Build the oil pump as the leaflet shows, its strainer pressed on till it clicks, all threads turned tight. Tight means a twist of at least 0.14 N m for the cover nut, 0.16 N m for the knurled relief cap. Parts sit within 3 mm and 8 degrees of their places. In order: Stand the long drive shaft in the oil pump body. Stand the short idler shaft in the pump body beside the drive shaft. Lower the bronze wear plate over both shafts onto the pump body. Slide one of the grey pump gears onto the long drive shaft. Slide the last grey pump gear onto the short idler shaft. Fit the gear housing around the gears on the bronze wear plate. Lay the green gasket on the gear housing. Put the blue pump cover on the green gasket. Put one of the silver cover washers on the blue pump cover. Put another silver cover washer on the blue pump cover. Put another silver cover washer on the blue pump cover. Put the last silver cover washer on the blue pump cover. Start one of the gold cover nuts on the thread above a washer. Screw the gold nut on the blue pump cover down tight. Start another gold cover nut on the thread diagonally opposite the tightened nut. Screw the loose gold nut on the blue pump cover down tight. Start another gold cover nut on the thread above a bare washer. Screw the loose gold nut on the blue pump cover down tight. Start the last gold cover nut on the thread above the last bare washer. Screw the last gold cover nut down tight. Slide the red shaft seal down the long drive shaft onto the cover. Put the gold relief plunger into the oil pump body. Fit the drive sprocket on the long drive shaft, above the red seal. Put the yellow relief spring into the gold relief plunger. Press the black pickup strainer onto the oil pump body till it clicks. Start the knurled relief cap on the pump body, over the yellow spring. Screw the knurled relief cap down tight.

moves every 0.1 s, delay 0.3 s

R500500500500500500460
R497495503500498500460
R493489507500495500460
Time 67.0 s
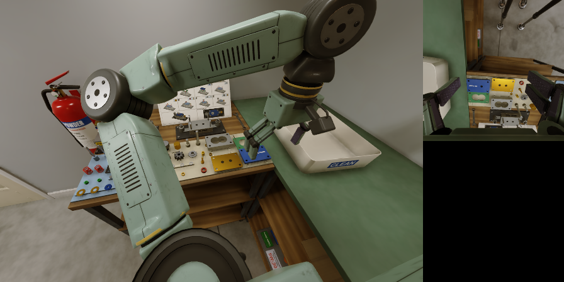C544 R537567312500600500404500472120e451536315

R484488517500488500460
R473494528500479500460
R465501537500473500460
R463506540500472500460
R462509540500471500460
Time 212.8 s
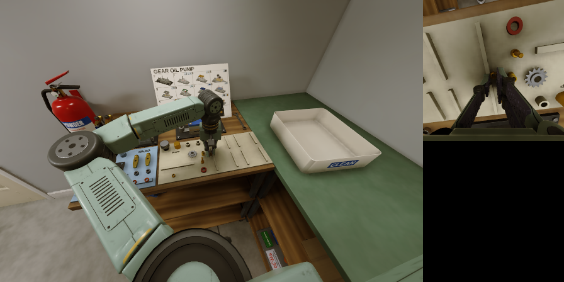C544 R496621357500600500400500495012e423565303

hold
R500496501500498500500
R499489501500495500500
R498484503500487500500
R496483506500474500500
R494484509499464500500
R493486510499458500500
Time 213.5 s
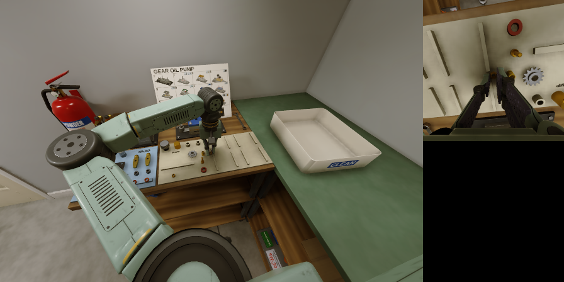C544 R496618357500600500401500489012e423564303

R493487510500455500500
R493489510500455501500
R493490511500456500500
R494491511501456500500
R493491510501455500500
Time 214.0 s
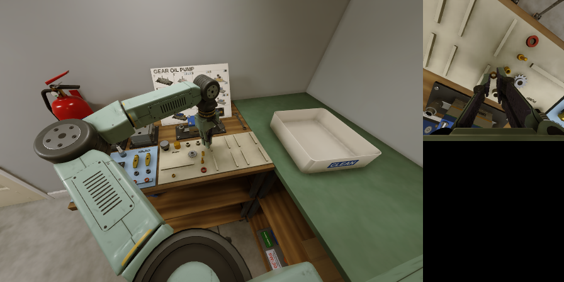C544 R493610362500600500433500426012e425556302

R493492510500455500500
R493493511500455500500e504490500
R493493511500455500500e502500503
R493493510500455500500e502500502
R493494510500455500500e504493500
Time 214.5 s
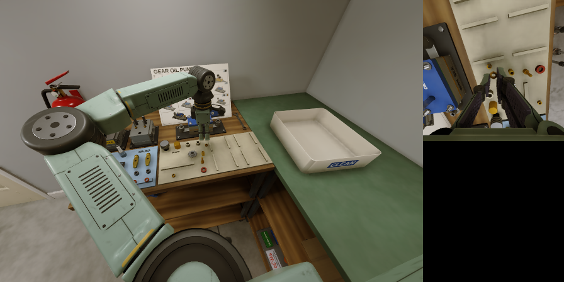C544 R489606368500600500509500400012e427548301

R493493511500455501500e503498502
R493493510500455500500e502502504
R493495510500455500500e503497502
R493495511500454500500e505493501
R493494510501455501500e503502504
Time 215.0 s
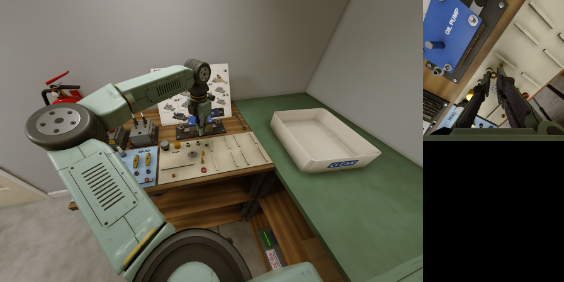C544 R485602373500600500580500440012e429547303

R493494511501455501500e503502504
R493496511500455500500
R493496510500454500500
R493495510500455500500e503502504
R493496511500455500500e503505506
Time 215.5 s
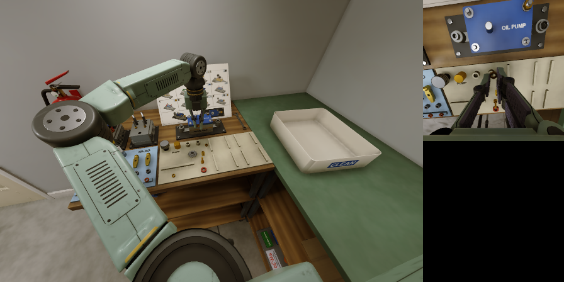C544 R481599379500600500598500520012e431547304

R493497511500455500500e504499504
R494496510501455500500
R493497510501455500500e505495502
R492498510500455500500e504504506
R493499510500456500500e504504506
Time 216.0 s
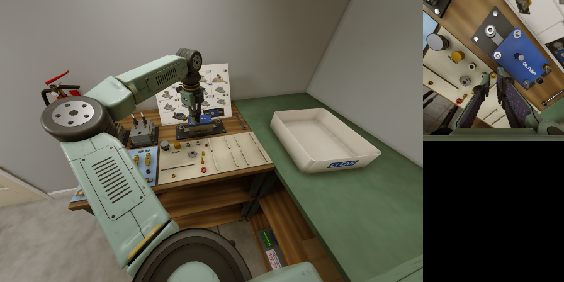C544 R478597385500600500550500586012e433546306

R494499511500455500500
R494501510500458500500
R494502509500462500500
R495505507500469500500
R497508504500481500500
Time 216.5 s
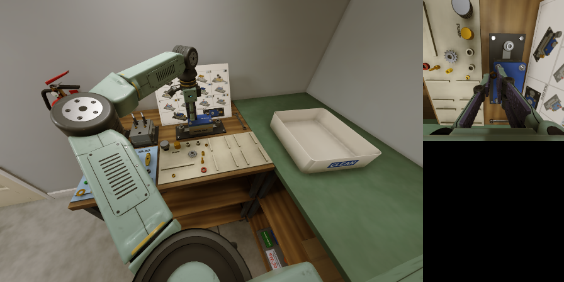C544 R474596390500600500477500597012e436545308

R499508502501492500500
R500504500501497500500
R499501500
hold
hold
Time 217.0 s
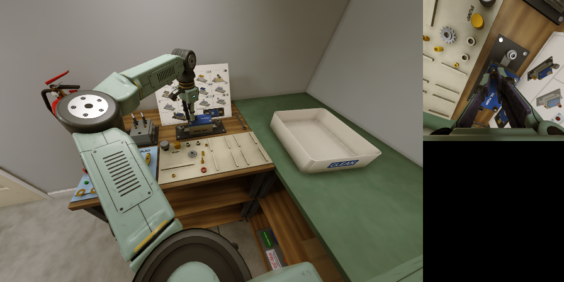C544 R472599393500600501436500577012e438544309

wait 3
R500502500499500500500
R500504500
R500506500
R500507500
R500508500
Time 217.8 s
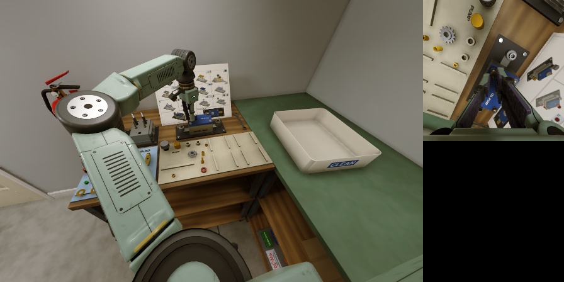C544 R472599393500600500435500576012e437544309

R500508500500504500500
R501505499500522500500
R501502498500542500500
R501502497500553500500
R500502497500554500500
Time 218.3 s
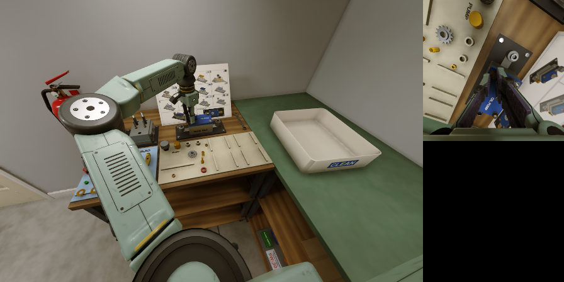C544 R472603393500600500437500578012e437546310

R500502497500553500500
R499502497500555500500
R499502498500554500500
R498502498500554500500
R498502499500554500500
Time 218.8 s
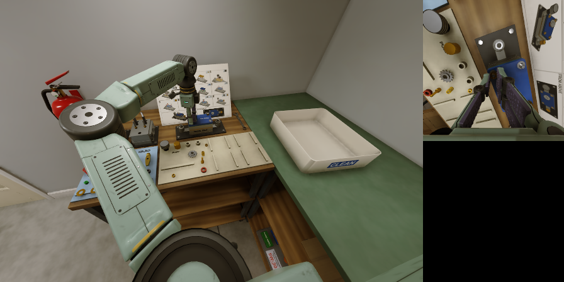C544 R472603392500600500520500598012e435550310

R498502499500555500500
R497502500500554499500
R497502500500555500500
R498502501500554500500
R498502501500555500500
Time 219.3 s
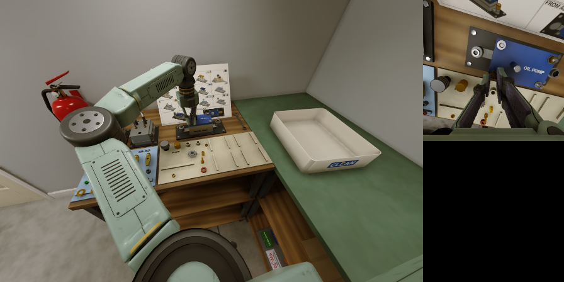C544 R471603391500600500593500537012e433554310

R498501502500555500500
R498501502500554500500
R499501502500553500500
R499501503500554500500
R500501503500555500500
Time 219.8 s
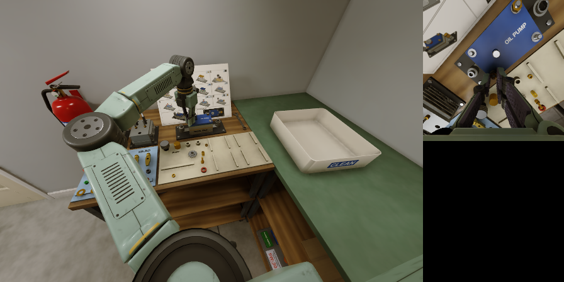C544 R470603391500600500580500441012e432557310

R501501503500554500500
R501501503500554500500
R501501502500554500500
R502501502500553500500
R502501502500553500500e503495502
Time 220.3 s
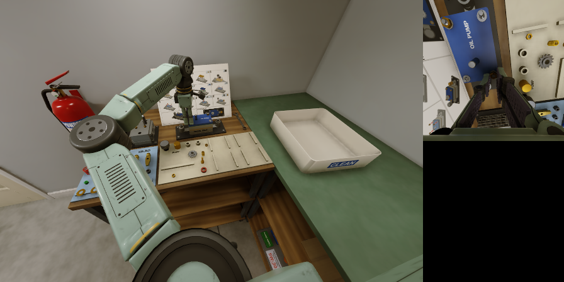C544 R469603392500600500494500400012e432560311

R503501501500554500500
R503501501500554500500
R503501500500554500500
R503501500500549500500
R502501500500531500500
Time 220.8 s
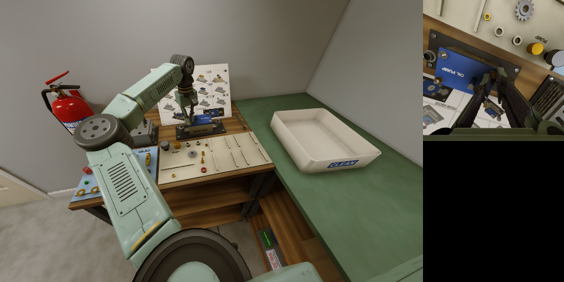C544 R470603393500600500413500451012e434560312

hold
hold
hold
R500501500500500500510
R500501500500500500509
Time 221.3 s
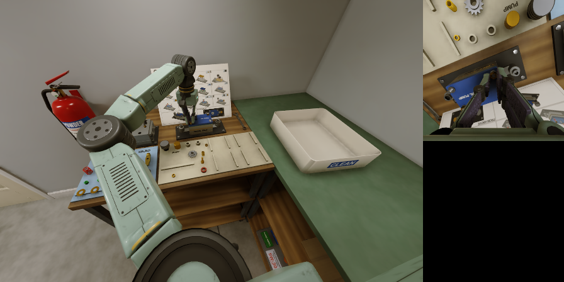C544 R471603394500600500401500517012e434561313

hold
hold
hold
R500499500
R500499498
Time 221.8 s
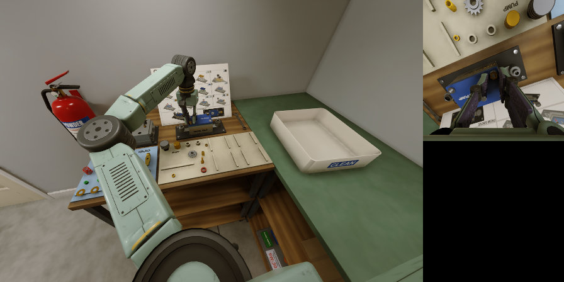C544 R471604393500600500401500517021e434561313

R499500496
R499500495500488500500
R500500497500466500500
R500500499500451500500
R500500500500447499500
R500500500500446499500
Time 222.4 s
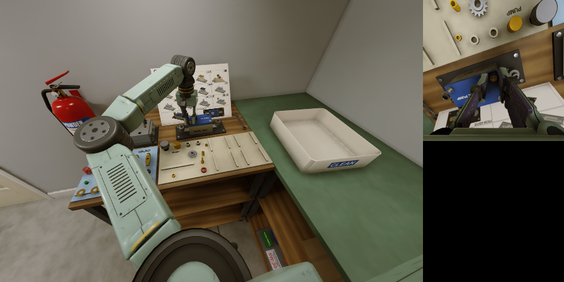C544 R471604392500600500400500504021e433561312

R500500500499446500500
R500500500500446500500
R500500501500446500500
R499500500500446500500
R500500500500445500500
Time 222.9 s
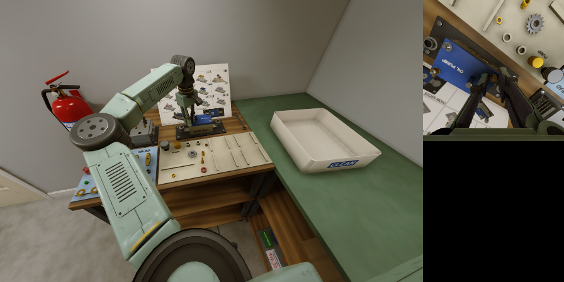C544 R471604392500600500435500424021e433559312

R500500500500446500500
R500500500500447500500
R500500500500447500500
R500500500500447500500
R500500500500446500500
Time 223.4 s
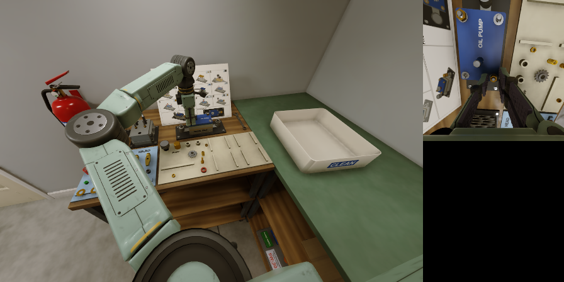C544 R471604392500600500539500408021e433555311

R500500500500446500500
R500500500500445500500
R500500500500445500500
R500500500500445500500
R500499500500447500500
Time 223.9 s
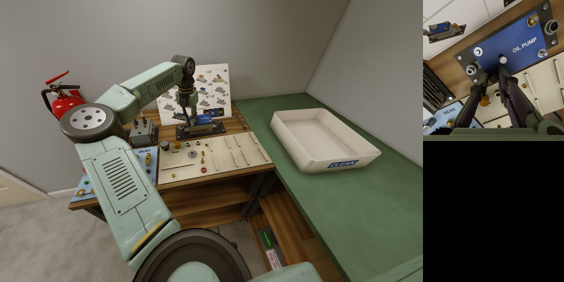C544 R471604392500600500598500482021e434551310

R500500500500446500500
R500500500500445500500e501497499
R500500500500446500500e499503501
R500500500500446500500
R500500500500446500500e500499500
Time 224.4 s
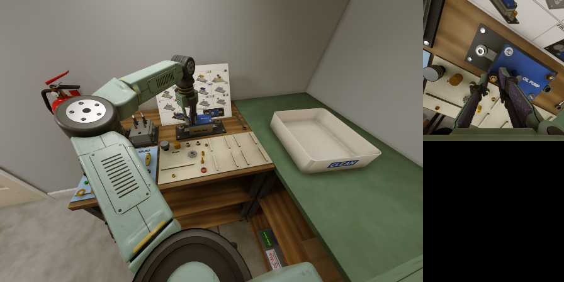C544 R471604392500600500574500567021e435546309

R500500500500446500500e499504501
R500501500500458500500
R499500500500479500500
hold
hold
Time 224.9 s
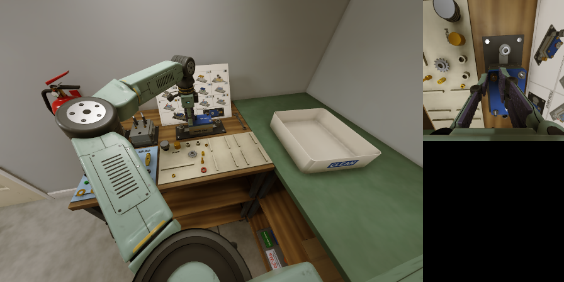C544 R471604392500600500475500597021e435547309

hold
R500500500500500500486
hold
hold
hold
hold
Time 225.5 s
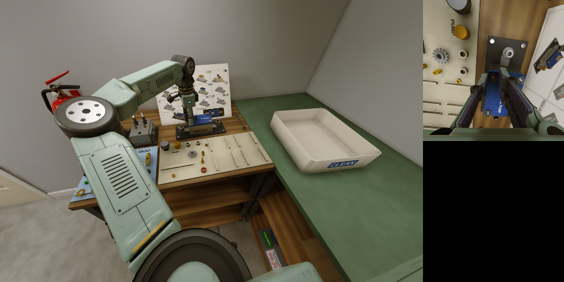C544 R471604392500600500465500594021e435547309

hold
hold
hold
hold
hold
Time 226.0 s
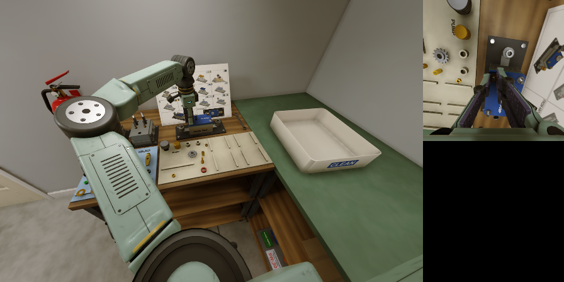C544 R471603392500600500465500594011e435547309

R500500500500512500500
R500500500500533500500
R500500501500548500500
R500500501500554500500
R500500501500554500500
R500500500500554500500
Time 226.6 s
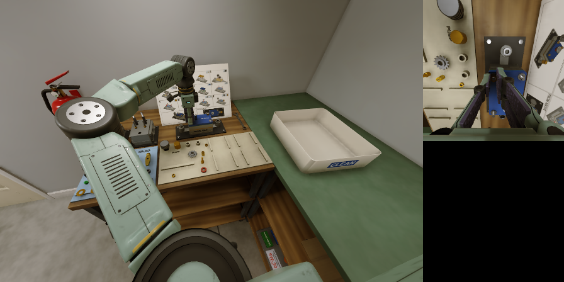C544 R471604392500600500486500599011e435548309

R501500500500553500500
R501500500500554500500
R501500500500555500500
R501500500500555500500
R501500500500555499500
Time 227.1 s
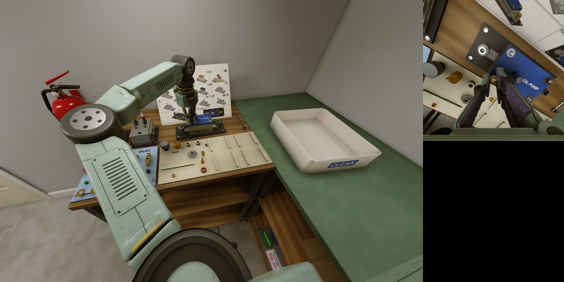C544 R471604392500600500576500565011e434552310

R501500500500554499500
R501500500500555500500
R501500500500554500500
R501500500500554499500
R501500500500554499500
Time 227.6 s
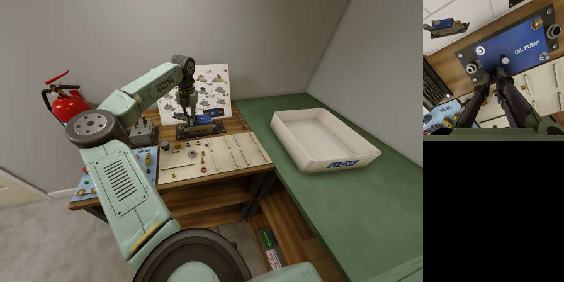C544 R471604392500600500595500469011e433556311

R501500499500555500500
R501500499500554500500
R500500499500554500500
R500500499499554500500
R500500499499553500500
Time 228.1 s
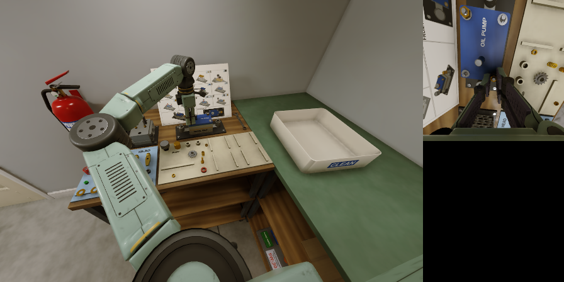C544 R471604392500600500535500406011e433559311

R500500499500554500500
R500500500500554500500e501495500
R500500500500554500500
R500500500500554500500
R500500500500554500500
